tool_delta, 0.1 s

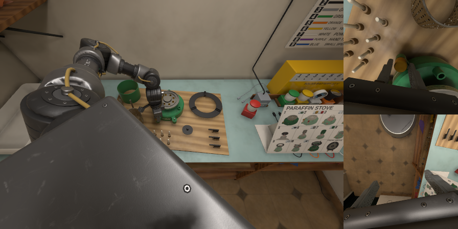R 423 336 -25, 0 100 0, -31 0 95, 110. L -87 699 459, 0 100 0, -26 0 97, 37. Base. Head 43 56. Camera 780, 0 83 56, 100 0 0

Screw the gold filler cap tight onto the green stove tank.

R500500500 L500500500500500440500 B500500500
